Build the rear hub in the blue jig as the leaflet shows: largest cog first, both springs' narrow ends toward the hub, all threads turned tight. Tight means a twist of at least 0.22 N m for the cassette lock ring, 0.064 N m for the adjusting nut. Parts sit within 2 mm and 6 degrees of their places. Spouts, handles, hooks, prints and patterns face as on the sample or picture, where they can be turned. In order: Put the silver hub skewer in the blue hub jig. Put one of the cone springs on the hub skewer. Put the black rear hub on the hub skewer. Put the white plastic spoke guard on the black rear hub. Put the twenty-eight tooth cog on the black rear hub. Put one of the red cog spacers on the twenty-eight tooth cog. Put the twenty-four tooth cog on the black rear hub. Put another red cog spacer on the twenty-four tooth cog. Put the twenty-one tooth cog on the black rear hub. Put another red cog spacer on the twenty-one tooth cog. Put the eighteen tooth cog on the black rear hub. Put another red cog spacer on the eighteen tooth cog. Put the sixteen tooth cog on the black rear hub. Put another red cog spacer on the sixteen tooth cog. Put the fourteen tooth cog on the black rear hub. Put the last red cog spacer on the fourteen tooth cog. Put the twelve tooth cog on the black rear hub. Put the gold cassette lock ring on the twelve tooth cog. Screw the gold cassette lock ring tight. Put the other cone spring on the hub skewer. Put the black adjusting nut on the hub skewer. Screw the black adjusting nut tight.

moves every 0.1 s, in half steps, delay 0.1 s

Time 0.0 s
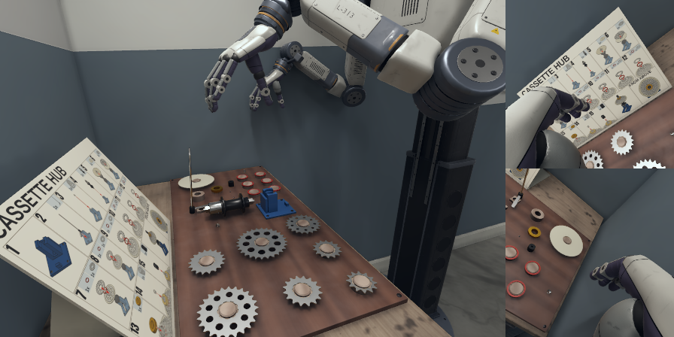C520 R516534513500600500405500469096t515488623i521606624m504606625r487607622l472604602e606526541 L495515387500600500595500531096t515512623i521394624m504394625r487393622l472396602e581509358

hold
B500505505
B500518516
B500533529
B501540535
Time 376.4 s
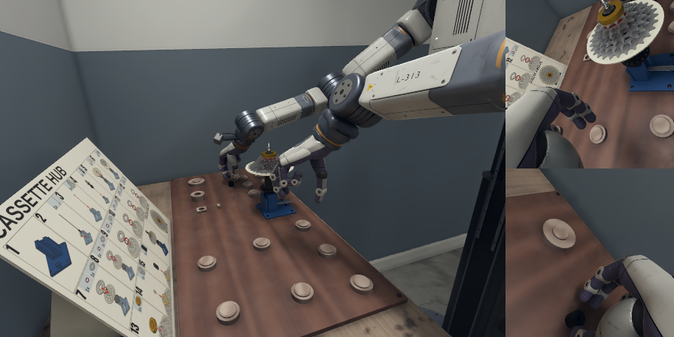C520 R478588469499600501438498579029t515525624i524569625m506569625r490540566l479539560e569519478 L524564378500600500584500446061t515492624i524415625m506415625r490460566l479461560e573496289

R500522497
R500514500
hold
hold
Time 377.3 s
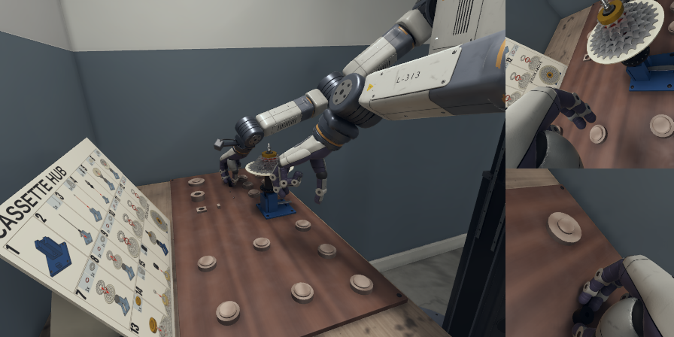C520 R478592469499600501438498579020t515529624i524564626m506565625r490540566l479539560e569520476 L524564378500600500584500446061t515492624i524415625m506415625r490460566l479461560e573496289

Rt500504500i500494500m500495500
Ri500494500m500495500
Rt500499500i500499500m500495500
Rt500504499i499498499m500498499r500500499l500500499
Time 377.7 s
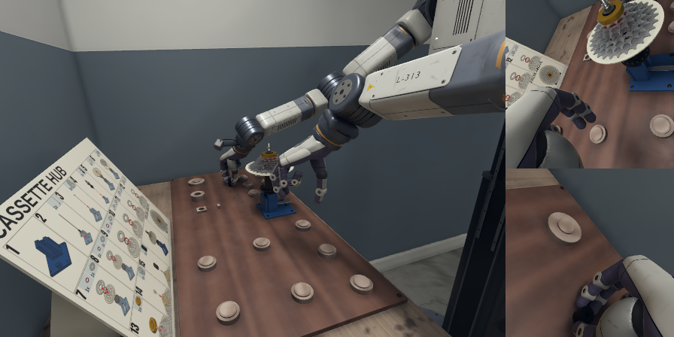C520 R478592469499600501438498579014t515531625i524559626m506560626r490540566l479539560e569520476 L524564378500600500584500446061t515492624i524415625m506415625r490460566l479461560e573496289

Rt500508498i499497499r500500497l501500497
Rt500506498i500498499m500500499
Rt500506498i500497499m500498499r500500497l501500497
Rt500505499r500500497l500501498
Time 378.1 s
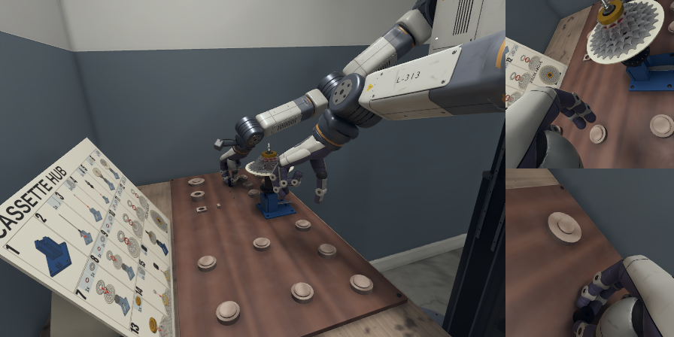C520 R478592469499600501438498579013t515532624i524559626m506560626r490540564l479539557e569520476 L524564378500600500584500446061t515492624i524415625m506415625r490460566l479461560e573496289

Rm500497499r500501498
hold
hold
R499486498
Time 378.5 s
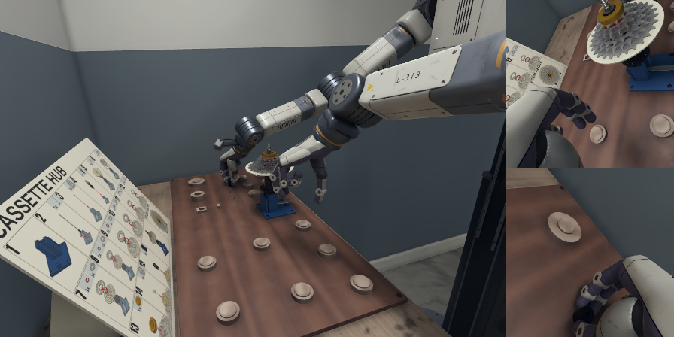C520 R478592469499600501438498579013t515532624i524559626m506560626r490541561l479540556e569520476 L524564378500600500584500446061t515492624i524415625m506415625r490460566l479461560e573496289

R502472496500498500500
R510460487500488500500
R519456476500476500500
R526452465500466500500
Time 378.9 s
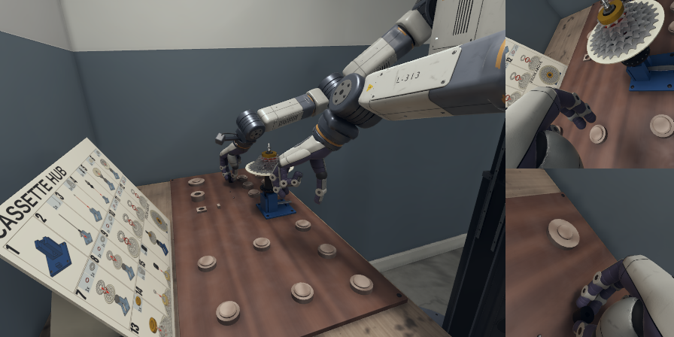C520 R479586467499600501434498575013t515532624i524559626m506560626r490541561l479540556e570520479 L524564378500600500584500446061t515492624i524415625m506415625r490460566l479461560e573496289

R529452460500462500500t500506499i499496499r500501499l500500499e522506555
R529452457500460500500t501507498r500501498
R528452459500460500500m500497498
R528452459499460498500l500501499
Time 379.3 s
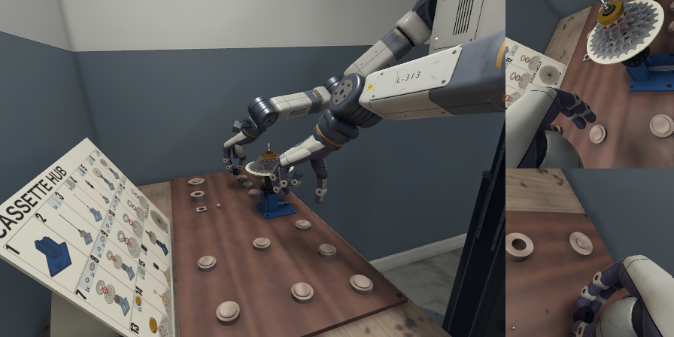C520 R484576459498600501417498555012t515532624i524559626m506560626r490542560l479540555e575522490 L524564378500600500584500446061t515492624i524415625m506415625r490460566l479461560e573496289

R528452459499460498500
R529452457499460498500
R529452457500460500500
R528454459500460500500
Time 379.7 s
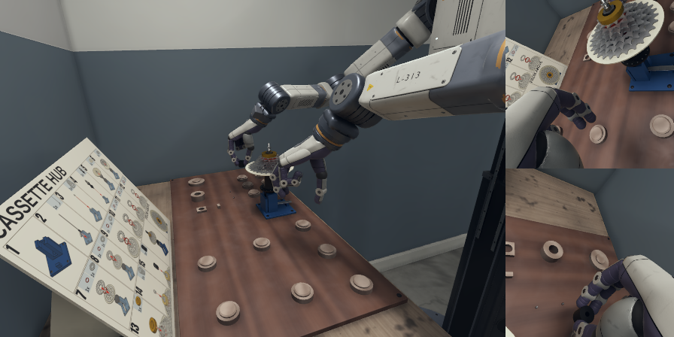C520 R490567450498600501405498530012t516532624i524559626m506560625r490542560l478541554e578521497 L524564378500600500584500446061t515492624i524415625m506415625r490460566l479461560e573496289

R528452459499460498500e499480527
R528452459499460498500e496478527
R528452459500460500500
R529454460500460500500
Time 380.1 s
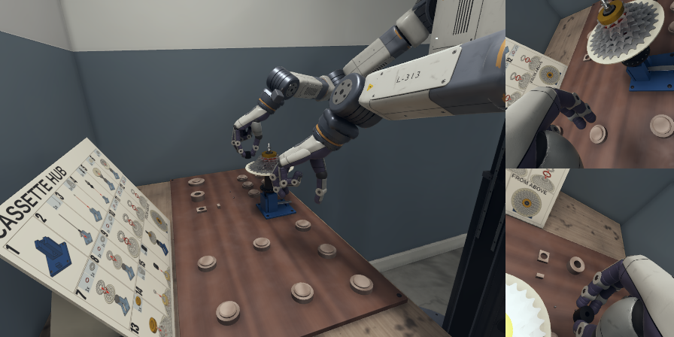C520 R496557442498600500400498503012t516532624i524559626m506560625r490542560l478541554e578518502 L524564378500600500584500446061t515492624i524415625m506415625r490460566l479461560e573496289

R528450459499460498500
R528452459499460498500
R528452459500460500500
R528452459500460500500
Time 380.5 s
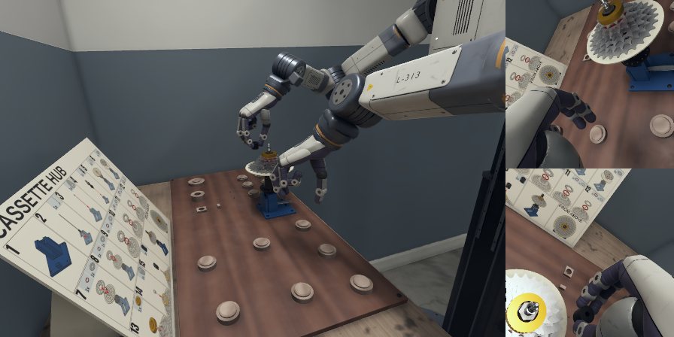C520 R502547433498600500403498475012t516532624i524559626m506560625r490542560l478541554e576514505 L524564378500600500584500446061t515492624i524415625m506415625r490460566l479461560e573496289

R529452457499460498500
R528452459499460498500
R526456460499462498500
R521474469500470500500t499506499m500497500r499500499
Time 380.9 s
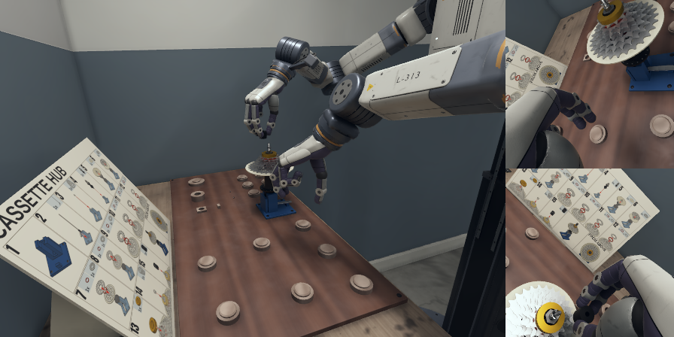C520 R507538425498600499414498449012t516532624i524559626m506560625r490542560l478541554e574510505 L524564378500600500584500446061t515492624i524415625m506415625r490460566l479461560e573496289

R513492478500480500500
R508504491500490500500
R503502497
hold
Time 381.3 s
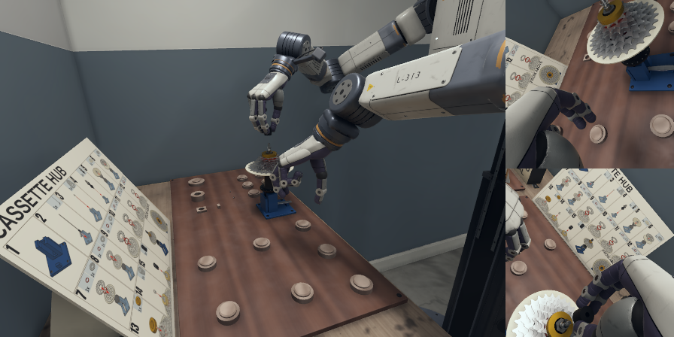C520 R510536421498600499421498438012t515532625i524559626m506560626r490542559l478541554e572508505 L524564378500600500584500446061t515492624i524415625m506415625r490460566l479461560e573496289

R498500501
hold
Re500494503 L500502500
R500502500e503490503 Le501496502
Re504488502 Le503492503
Re508486501 Le501486504
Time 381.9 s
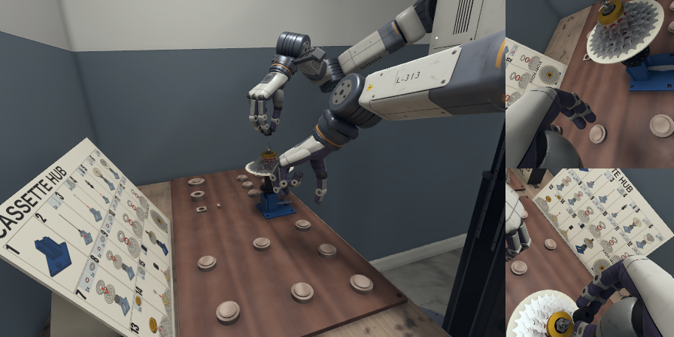C520 R510536421498600499421498439012t515532625i524559626m506560626r490542559l478541554e572507505 L524564378500600500584500446061t515492624i524415625m506415625r490460566l479461560e573495289

Re510482499 Le502482506
Rt501507498m500497498e512478498 Le502478509
Re512476498 Le502478509
Re512476498 Le502478509
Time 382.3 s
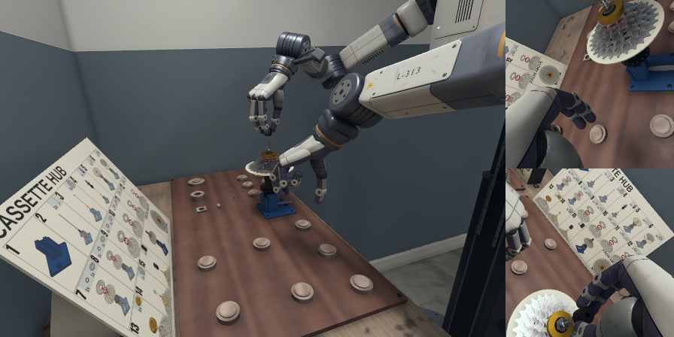C520 R510536421499600499421498438012t515532625i524559626m506560626r490542559l478541554e574504505 L524564378500600500584500446061t515492624i524415625m506415625r490460566l479461560e573492290

Re510476499 Le504480507
R500500500e509480498 Le502482506
Re506484498 L500498500e502486506
Le501490504
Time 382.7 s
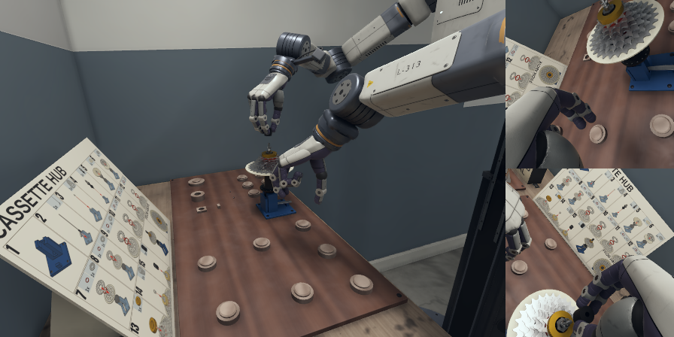C520 R510536421499600499421498439012t515532625i524559626m506560625r490542559l478541554e576499504 L524564378500600500584500446061t515492624i524415625m506415625r490460566l479461560e574488292

hold
hold
hold
hold
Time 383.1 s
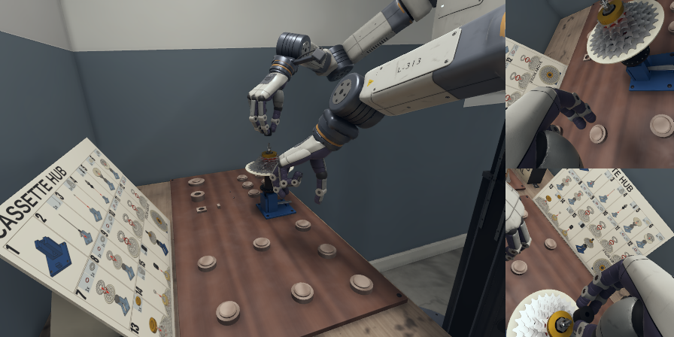C520 R510536421499600499421498439012t515532625i524559626m506560625r490542559l478541554e576498504 L524564378500600500584500446061t515492624i524415625m506415625r490460566l479461560e574487292

hold
R500498500e513524487
Re525548471
R502500499e532562457
Re531558453
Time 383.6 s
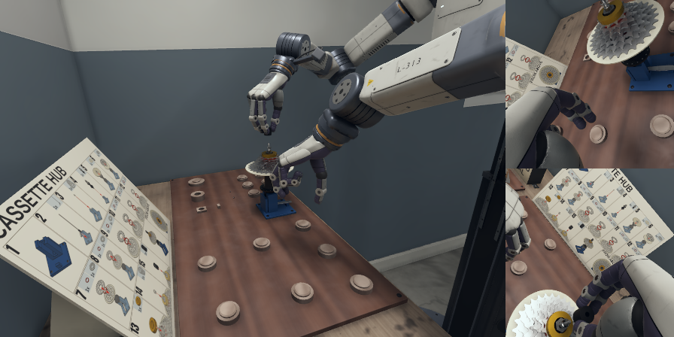C520 R510536421499600499421498438012t515532625i524559626m506560625r490542559l478541554e579502502 L524564378500600500584500446061t515492624i524415625m506415625r490460566l479461560e574487292

Re531554450 L500500500
Re532552445
Re531546443
hold
